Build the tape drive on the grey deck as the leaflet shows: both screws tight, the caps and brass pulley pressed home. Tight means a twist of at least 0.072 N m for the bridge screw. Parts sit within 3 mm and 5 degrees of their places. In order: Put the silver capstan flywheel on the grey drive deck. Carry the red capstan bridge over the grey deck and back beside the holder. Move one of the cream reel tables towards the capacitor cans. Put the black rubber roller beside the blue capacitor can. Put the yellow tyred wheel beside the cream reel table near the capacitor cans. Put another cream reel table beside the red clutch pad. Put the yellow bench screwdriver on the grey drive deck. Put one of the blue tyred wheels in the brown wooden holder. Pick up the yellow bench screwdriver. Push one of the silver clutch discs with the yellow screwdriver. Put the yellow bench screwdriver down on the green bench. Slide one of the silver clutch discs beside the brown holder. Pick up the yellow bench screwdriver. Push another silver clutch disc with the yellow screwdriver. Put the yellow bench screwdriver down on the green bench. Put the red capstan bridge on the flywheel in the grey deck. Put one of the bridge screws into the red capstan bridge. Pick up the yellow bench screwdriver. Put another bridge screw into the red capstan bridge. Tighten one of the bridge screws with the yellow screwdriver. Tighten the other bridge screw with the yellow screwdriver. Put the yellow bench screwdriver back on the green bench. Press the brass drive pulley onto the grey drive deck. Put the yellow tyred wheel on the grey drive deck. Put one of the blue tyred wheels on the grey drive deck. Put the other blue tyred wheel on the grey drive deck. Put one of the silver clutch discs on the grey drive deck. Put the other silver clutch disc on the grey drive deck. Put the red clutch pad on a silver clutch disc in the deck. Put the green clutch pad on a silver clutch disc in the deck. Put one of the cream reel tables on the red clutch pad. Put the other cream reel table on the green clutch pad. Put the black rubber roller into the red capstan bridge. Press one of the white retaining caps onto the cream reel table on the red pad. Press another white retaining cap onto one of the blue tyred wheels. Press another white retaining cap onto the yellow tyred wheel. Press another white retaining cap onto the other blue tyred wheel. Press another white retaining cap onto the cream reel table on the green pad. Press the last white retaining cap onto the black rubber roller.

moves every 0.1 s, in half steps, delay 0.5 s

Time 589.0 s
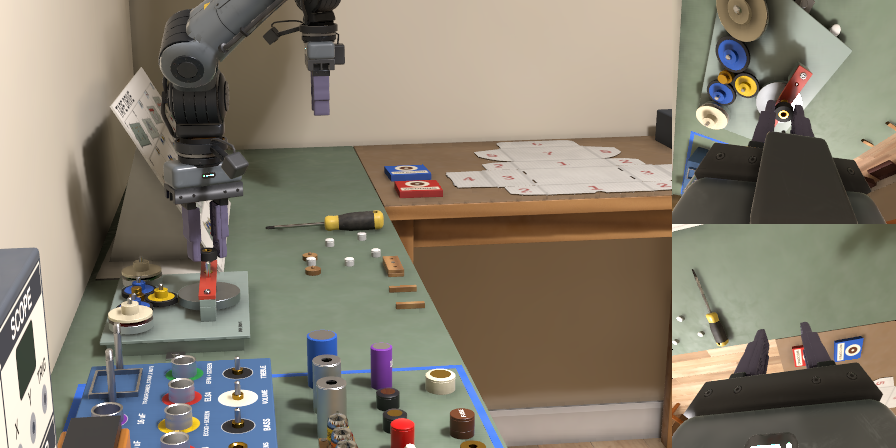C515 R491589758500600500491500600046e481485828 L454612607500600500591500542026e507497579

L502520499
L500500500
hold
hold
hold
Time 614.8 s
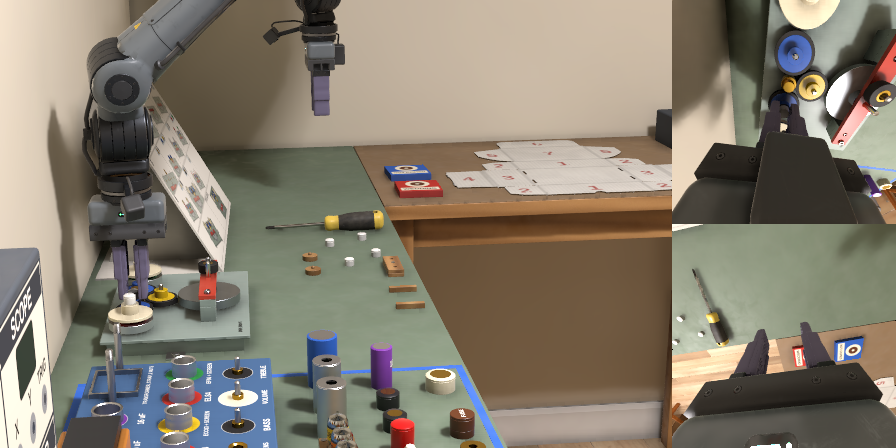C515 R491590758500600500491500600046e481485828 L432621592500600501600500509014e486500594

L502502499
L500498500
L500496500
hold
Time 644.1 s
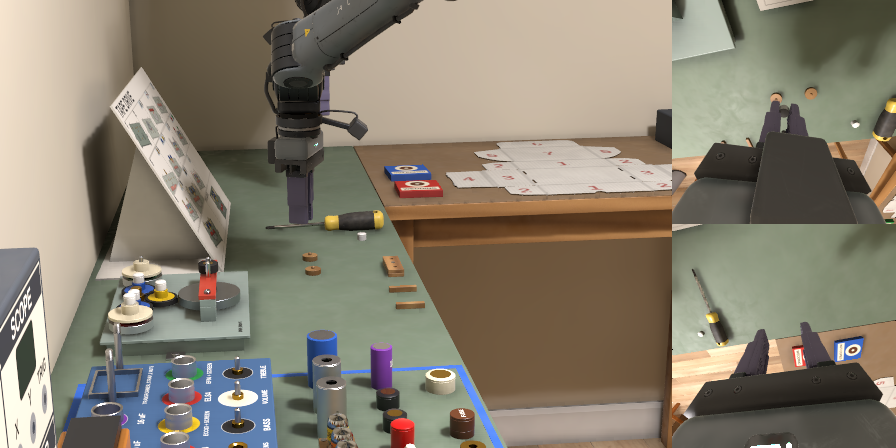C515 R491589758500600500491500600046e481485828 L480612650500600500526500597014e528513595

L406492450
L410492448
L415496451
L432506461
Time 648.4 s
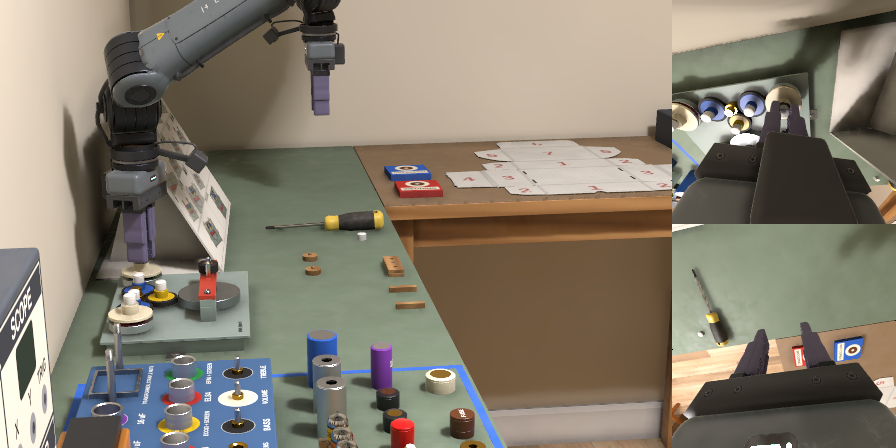C515 R491589758500600500491500600046e481485828 L429617623500600500525500597014e494512605

L563462553
L573490562
L577504567
L577506569
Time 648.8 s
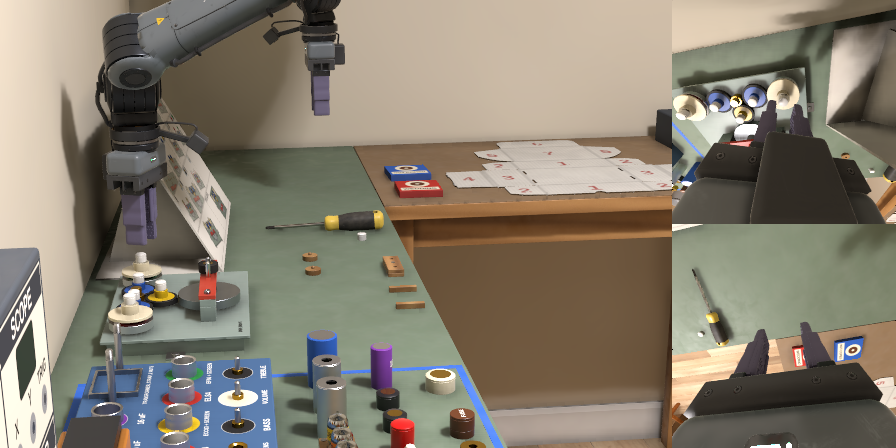C515 R491589758500600500491500600046e481485828 L430609624499600500525500597023e497511602

L577508569
L577508567
L577508567
L575508568
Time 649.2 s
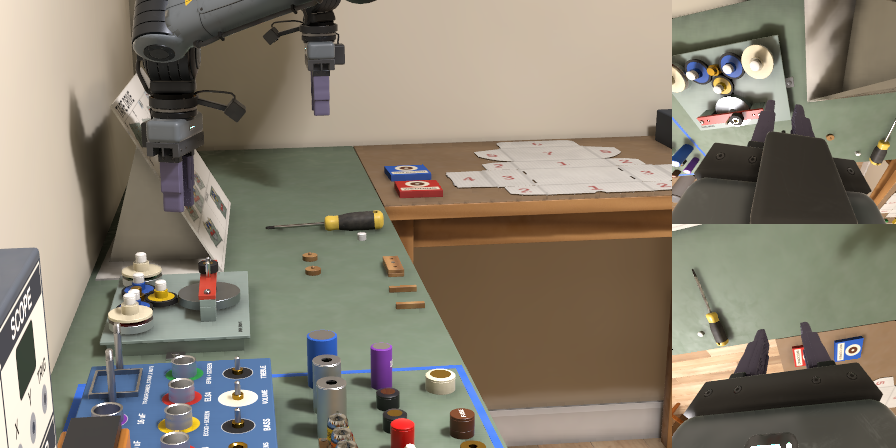C515 R491589758500600500491500600046e481485828 L446602637499600500526501597027e509514599

L575508570
L577508569
L577506567
L576506565
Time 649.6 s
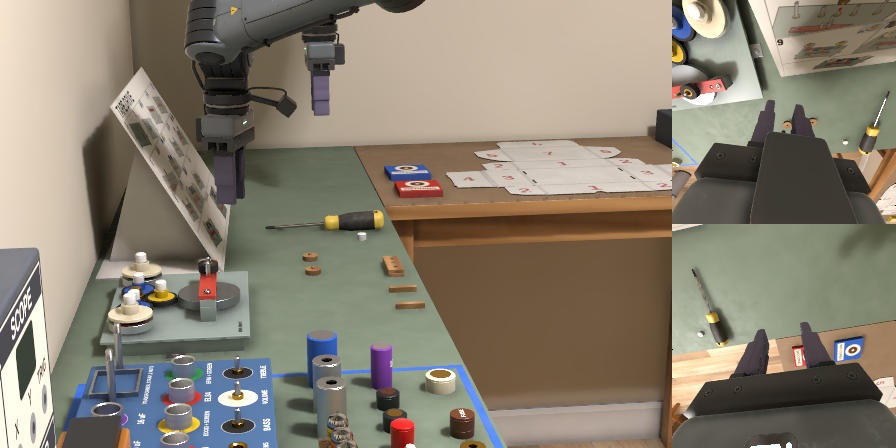C515 R491589758500600500491500600046e481485828 L461603651499600500525500597027e517516601

L576508565
L577508567e494504507
L574508566e485506512
L571510565e481508518
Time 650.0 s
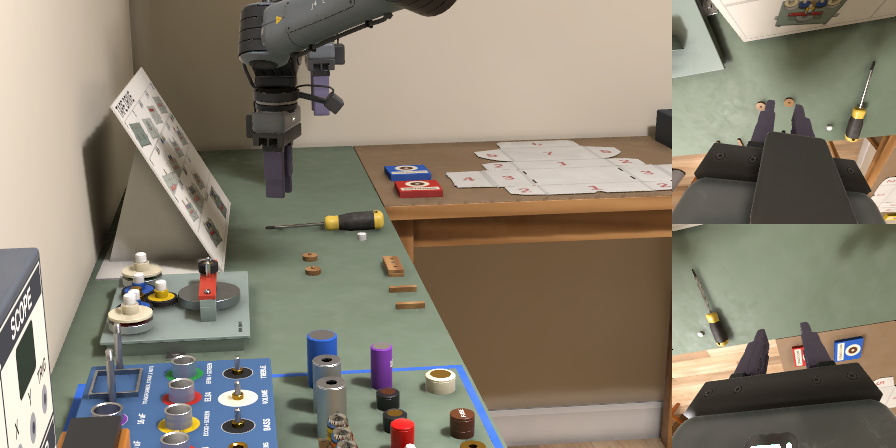C515 R491589758500600500491500600046e481485828 L481605668500600500525500597027e527518604

L562524556
L548540542
L529550525
L513550512
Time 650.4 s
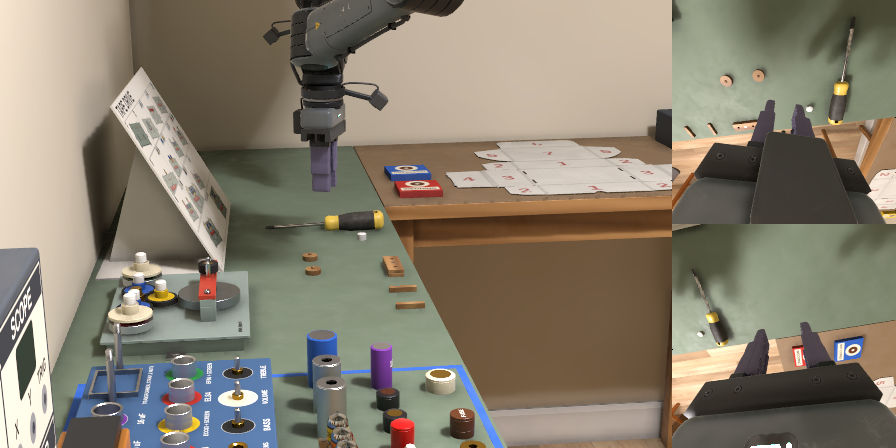C515 R491590758500600500491500600046e481485828 L496607681500600500525500597027e528519605

L504538505
L500524500
L500510500
L502504499
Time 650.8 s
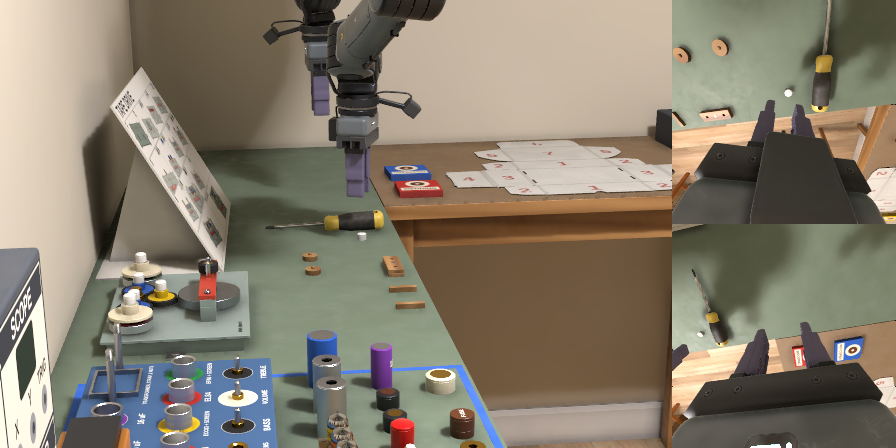C515 R491589758500600500491500600046e481485828 L508613692500600500526501597027e523521611

hold
hold
hold
L500522500
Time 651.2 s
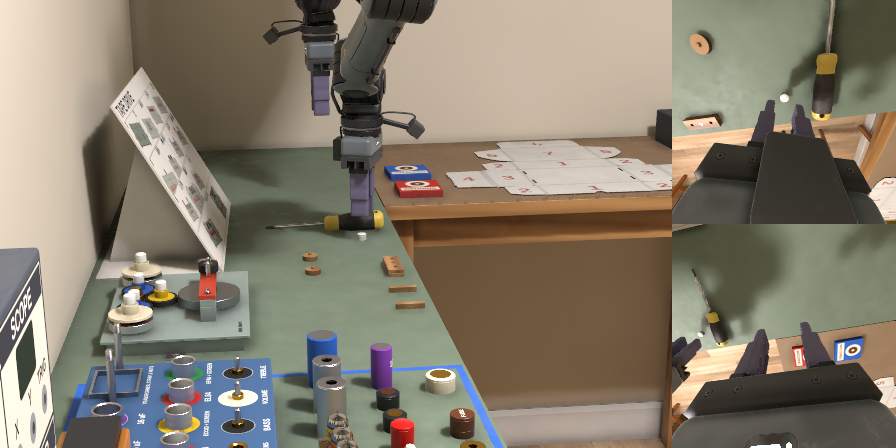C515 R491589758500600500491500600046e481485828 L509621693500600500525500597027e520522615

L501542502
L501542502
L500532500
L499520498
L500512500
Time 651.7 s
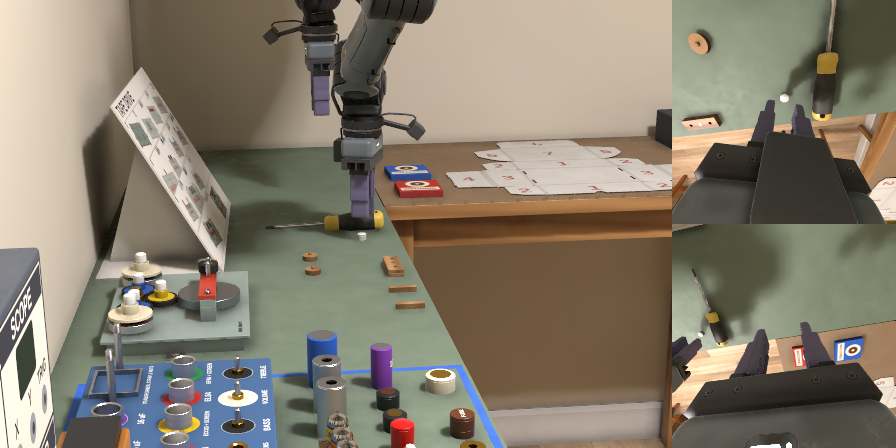C515 R491589758500600500491500600046e481485828 L509622693500600500525500597027e520523616

hold
L500504500
L500502500500500500473
hold
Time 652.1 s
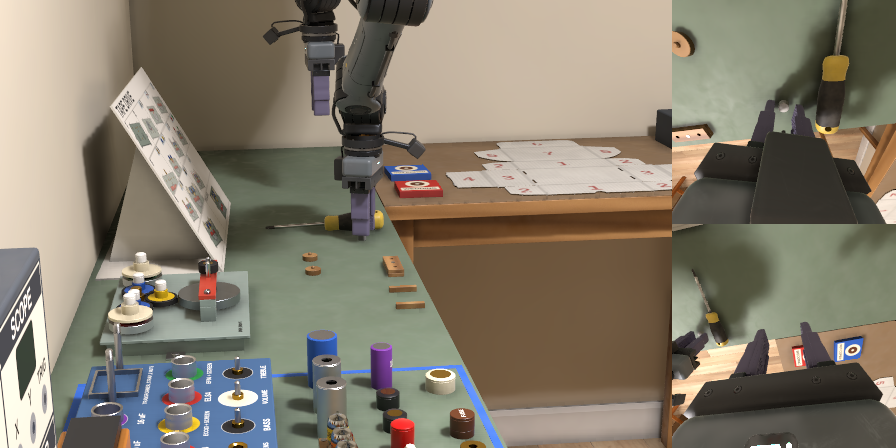C515 R491589758500600500491500600046e481485828 L509630693500600500525500597027e519524619

hold
hold
hold
hold
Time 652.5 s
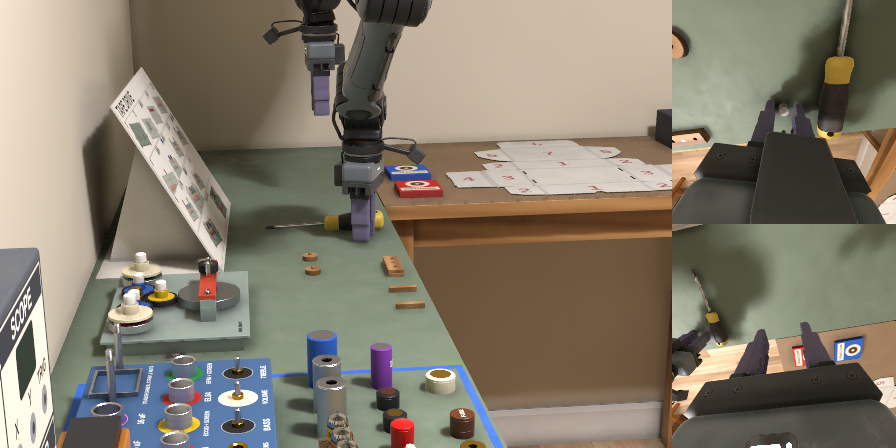C515 R491589758500600500491500600046e481485828 L509631693500600500526500597027e519524620

hold
hold
L491476488500504500500e492494478
L484456474500510500500
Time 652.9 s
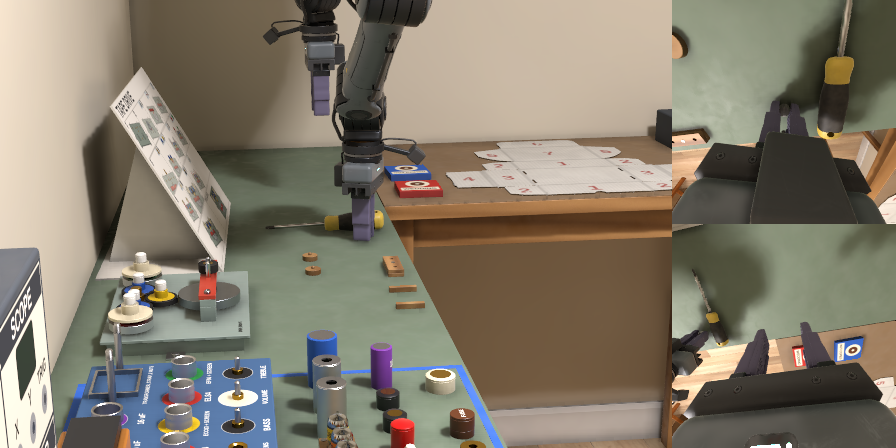C515 R491589758500600500491500600046e481485828 L509631693500600500526500597014e519524620

L464462445500522500500
L452474424499532498500
L443480412499536498500
L443482410500536500500e468462437
L445482412500536500500e462458439
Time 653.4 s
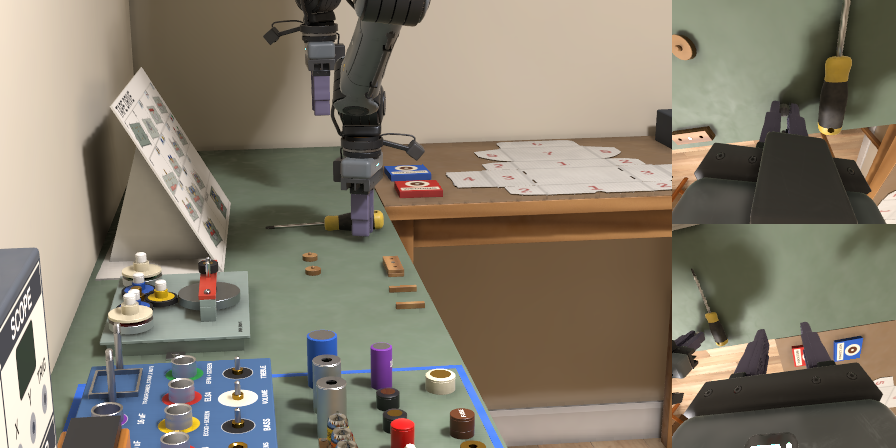C515 R491589758500600500491500600046e481485828 L507626690499600500529500596014e517523615

L445482412500536500500
L446482413500536500500
L445484412500536500500
L443482412499536498500
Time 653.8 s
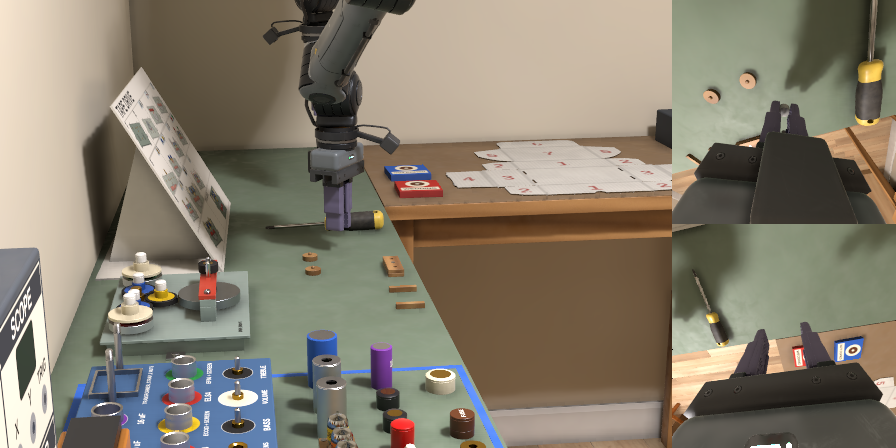C515 R491589758500600500491500600046e481485828 L497622674500600500550500587014e514518605

L445482412499534498500
L445482412500534500500
L445482412500536500500
L443482412500536500500
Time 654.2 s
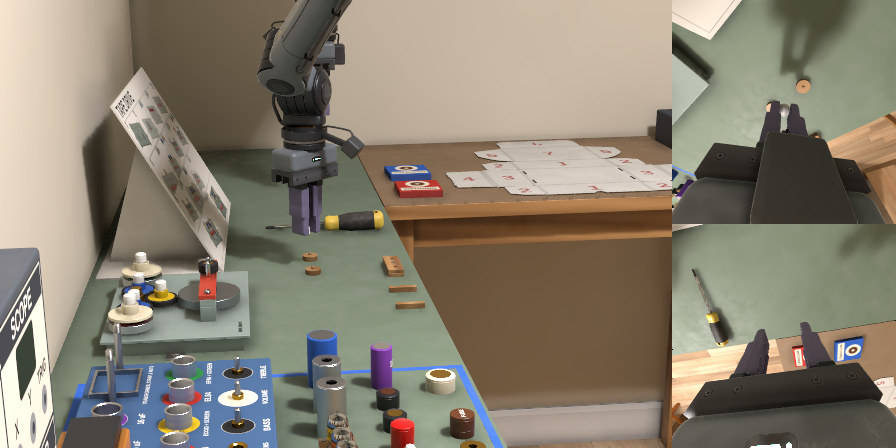C515 R491589758500600500491500600046e481485828 L483617652500600500575500567014e506506589

L444482414500536500500e479458474
L449482417500534500500
L451484422500530500500
L459488436500526500500
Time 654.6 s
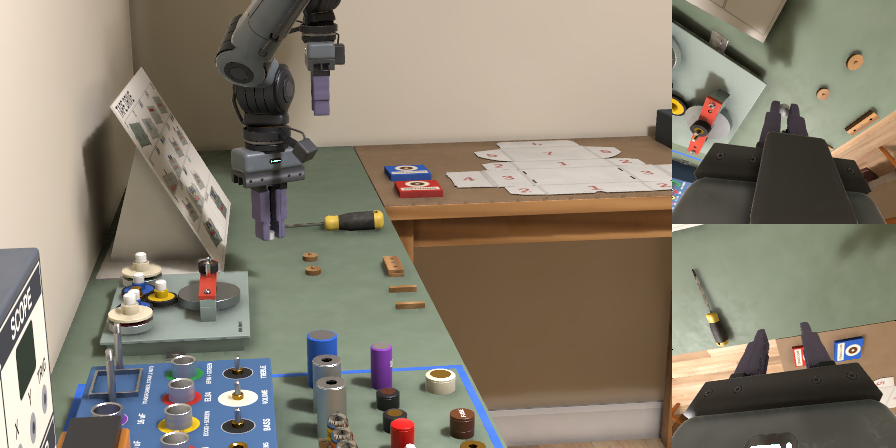C515 R491590758500600500491500600046e481485828 L471613633500600500590500544014e502496581

L469494452498520501500
L483504472498510501500
L492512490500504500500
L497510499
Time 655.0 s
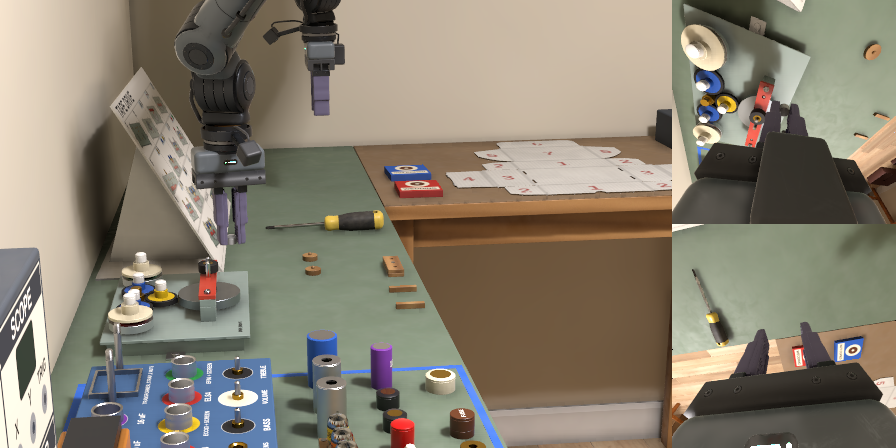C515 R491589758500600500491500600046e481485828 L459609614500600500598499519014e498488576

L500504500
hold
hold
hold
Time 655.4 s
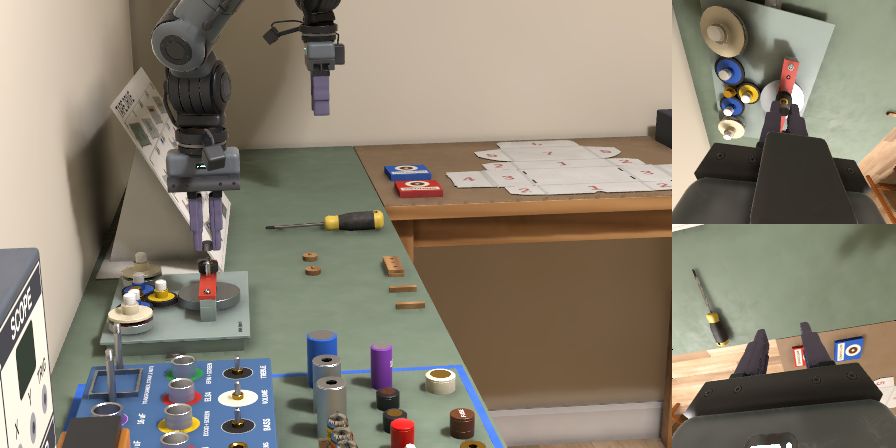C515 R491589758500600500491500600046e481485828 L455609607500600500600500510014e497486575

L502502499
hold
L502504499
L501508497
L500510500
L500510500
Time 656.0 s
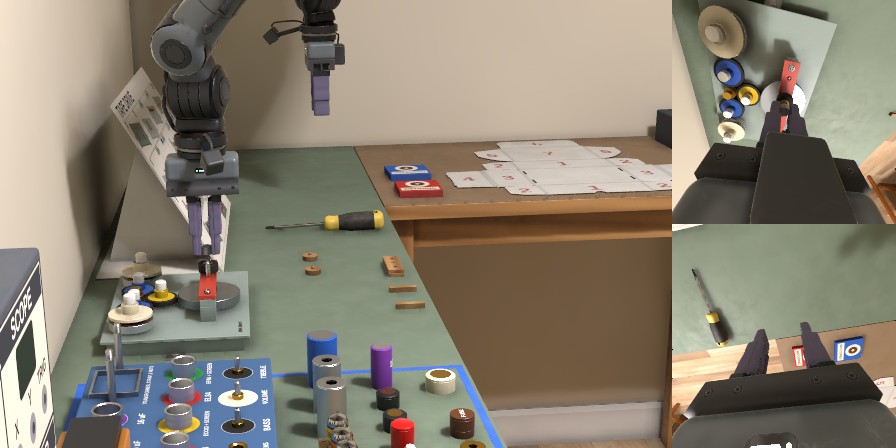C515 R491589758500600500491500600046e481485828 L454610607500600500600500509014e496487576

L500512500
L502514499
hold
hold
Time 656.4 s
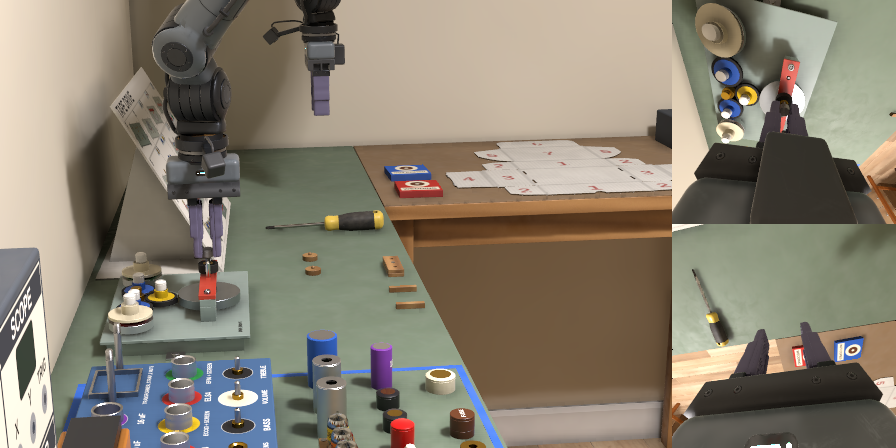C515 R491589758500600500491500600046e481485828 L455611607500600500600500509014e496487576

L501502497
hold
L501498497
hold
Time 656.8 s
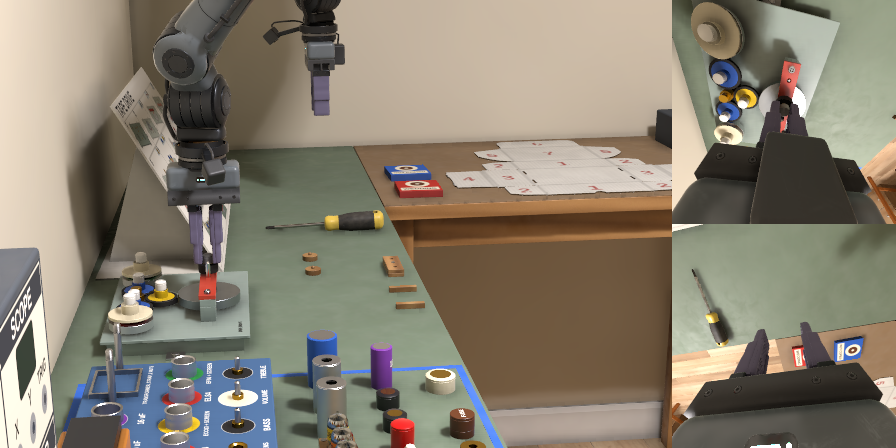C515 R491590758500600500491500600046e481485828 L455613607500600500600500509014e496489577

L501496497
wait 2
L501498497500500500510
L501500497
hold
L501496497
L497474499500496500500
L494450500500488500540
L485442495500468500540
L479446491500450500540
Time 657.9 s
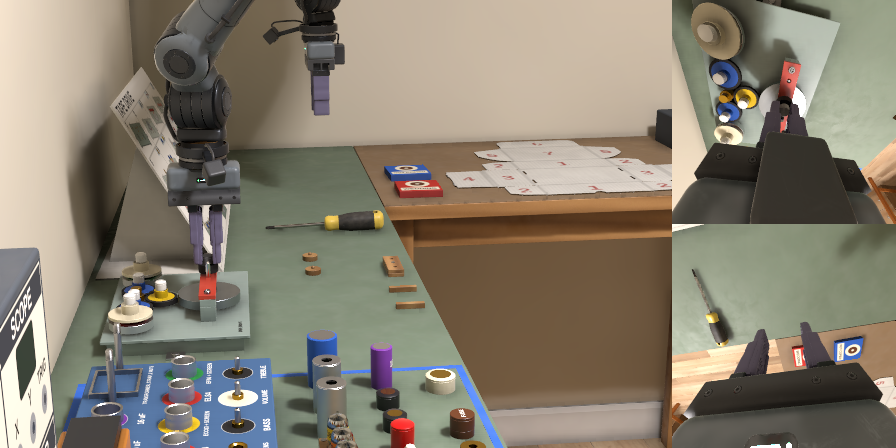C515 R491589758500600500491500600046e481485828 L455613607500600500600500509015e496488577

L477448490500444500538
L475446490500442500500e498478488
L475446490500442500500
L477448490500442500500
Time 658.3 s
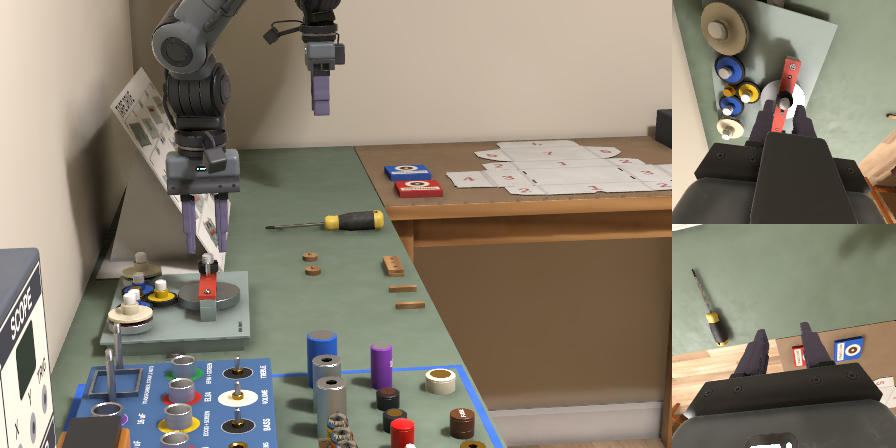C515 R491589758500600500491500600046e481485828 L454606606500600500599500517045e498484573

L479450491501446497500
L480454493502450499500
L483466494500458500500
L487482494500466500500
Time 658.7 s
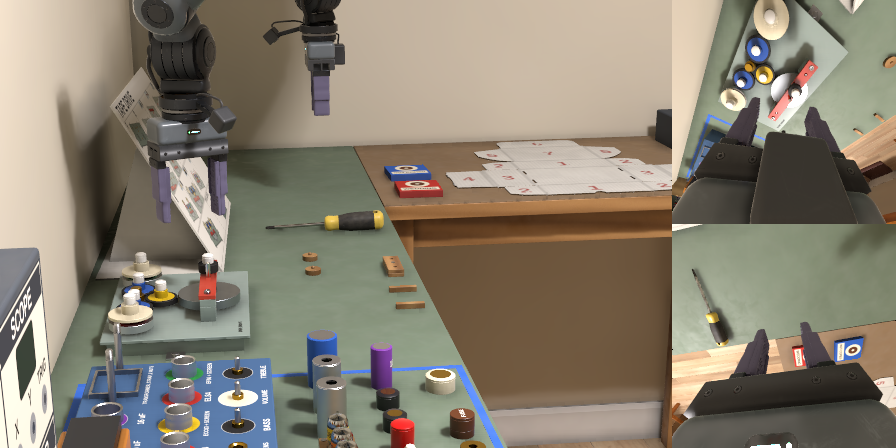C515 R491590758500600500491500600046e481485828 L449594604500600500582500557081e499480570

L490498497500480500500
L497510499
L500510500
L501504502500500500500
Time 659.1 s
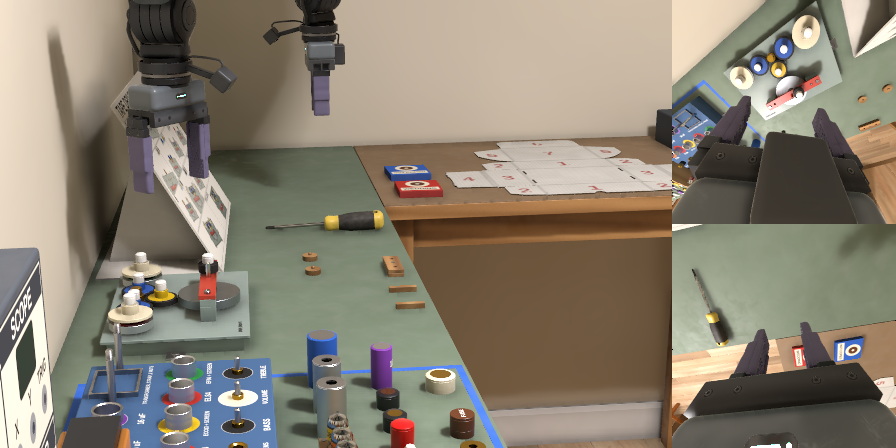C515 R491589758500600500491500600046e481485828 L444583602500600500553500585090e499477569

L500502500
hold
hold
hold
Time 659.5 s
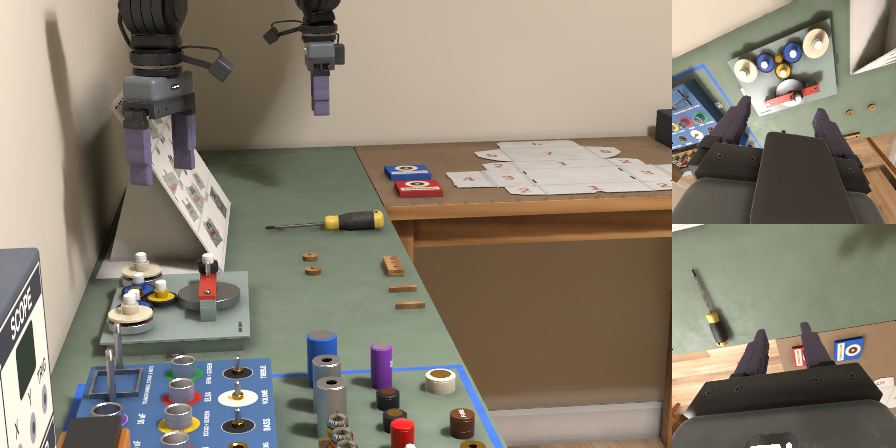C515 R491589758500600500491500600046e481485828 L442583602500600500542500591090e498478569

hold
hold
hold
hold
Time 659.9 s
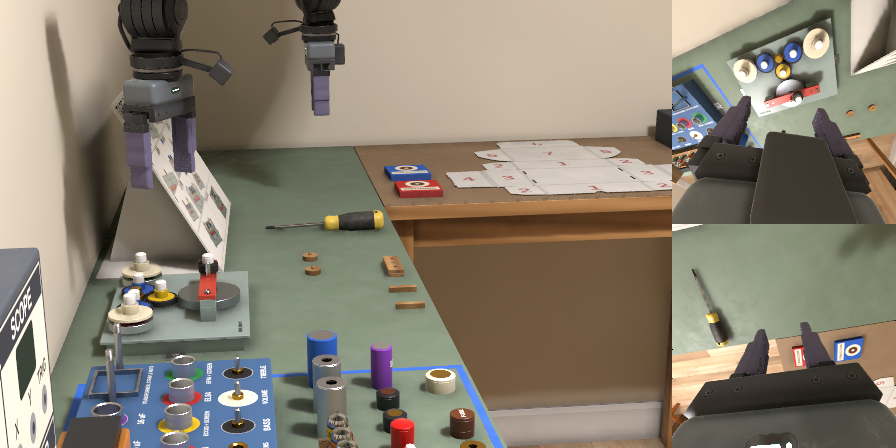C515 R491589758500600500491500600046e481485828 L442583602500600500542500591090e498478570

hold
hold
hold
hold
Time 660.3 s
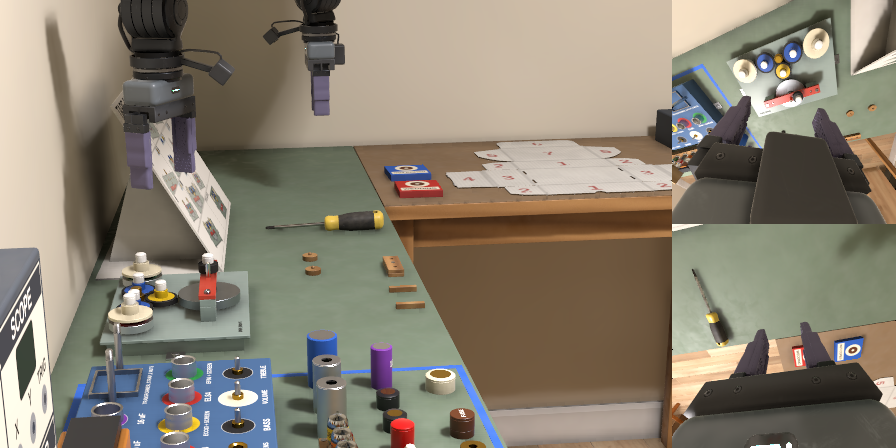C515 R491589758500600500491500600046e481485828 L442583602500600500542500591090e498478570

done
